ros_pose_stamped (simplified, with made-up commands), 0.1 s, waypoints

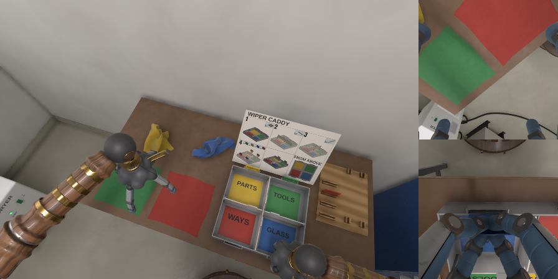R 403 -34 118, 0 0 -100, 69 72 0, 2, tips 0 -10 178, 11 -1 177, 0 11 178, -11 1 178. L 486 537 278, 0 0 -100, 2 -100 0, 195, tips 0 110 179, 110 0 179, 0 -110 179, -110 0 179. Base. Camera 315 229 1090, 45 15 -88, 32 -95 0
right_pose: {position: {x: 0.4032, y: -0.0344, z: 0.1177}, orientation: {x: 0.374, y: 0.928, z: -0.001, w: 0.000}}
right_gripper: {position: 0.0017}
right_thumb: {thumb_x: 0.0000, thumb_y: -0.0101, thumb_z: 0.1781}
right_index: {index_x: 0.0106, index_y: -0.0005, index_z: 0.1772}
right_middle: {middle_x: -0.0004, middle_y: 0.0112, middle_z: 0.1780}
right_ring: {ring_x: -0.0109, ring_y: 0.0013, ring_z: 0.1782}
left_pose: {position: {x: 0.4858, y: 0.5373, z: 0.2777}, orientation: {x: -1.000, y: -0.009, z: 0.002, w: 0.002}}
left_gripper: {position: 0.1954}
left_thumb: {thumb_x: 0.0000, thumb_y: 0.1097, thumb_z: 0.1789}
left_index: {index_x: 0.1098, index_y: 0.0000, index_z: 0.1788}
left_middle: {middle_x: 0.0000, middle_y: -0.1098, middle_z: 0.1788}
left_ring: {ring_x: -0.1098, ring_y: 0.0000, ring_z: 0.1788}
base: {forward: 0.0000, left: 0.0000, turn_left: 0.000}

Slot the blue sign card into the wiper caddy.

right_pose: {position: {x: 0.4034, y: -0.0353, z: 0.1127}, orientation: {x: 0.381, y: 0.925, z: -0.002, w: -0.001}}
right_gripper: {position: 0.0000}
right_thumb: {thumb_x: -0.0010, thumb_y: 0.0179, thumb_z: 0.1580}
right_index: {index_x: -0.0244, index_y: 0.0014, index_z: 0.1492}
right_middle: {middle_x: 0.0005, middle_y: -0.0275, middle_z: 0.1462}
right_ring: {ring_x: 0.0281, ring_y: -0.0037, ring_z: 0.1462}
left_pose: {position: {x: 0.4856, y: 0.5368, z: 0.2780}, orientation: {x: -1.000, y: -0.008, z: 0.002, w: 0.002}}
base: {forward: -0.0001, left: -0.0003, turn_left: 0.000}
